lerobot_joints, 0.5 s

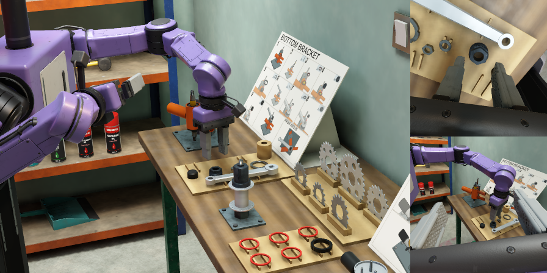R joints 145 111 62 116 9 -92 132, 363 -306 1215, 16 99 -7, 95 -13 29, 94. L joints 95 14 84 80 63 105 -18, 525 -2 941, 0 0 -100, -77 -64 0, 40. Torso joints 727. Camera 697 -1582 1645, -11 92 -38, 99 11 -4
{"right_j1.pos": 144.9, "right_j2.pos": 111.0, "right_j3.pos": 61.7, "right_j4.pos": 116.4, "right_j5.pos": 9.2, "right_j6.pos": -91.6, "right_j7.pos": 131.7, "right_grip.pos": 100, "left_j1.pos": 95.2, "left_j2.pos": 14.3, "left_j3.pos": 84.4, "left_j4.pos": 79.7, "left_j5.pos": 62.8, "left_j6.pos": 104.6, "left_j7.pos": -17.8, "left_grip.pos": 42, "t1.pos": 727.1}

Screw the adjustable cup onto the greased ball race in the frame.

{"right_j1.pos": 144.9, "right_j2.pos": 111.1, "right_j3.pos": 61.7, "right_j4.pos": 116.4, "right_j5.pos": 9.2, "right_j6.pos": -91.6, "right_j7.pos": 131.7, "right_grip.pos": 100, "left_j1.pos": 91.4, "left_j2.pos": 14.0, "left_j3.pos": 83.2, "left_j4.pos": 79.4, "left_j5.pos": 61.3, "left_j6.pos": 100.9, "left_j7.pos": -15.4, "left_grip.pos": 42, "t1.pos": 727.1}
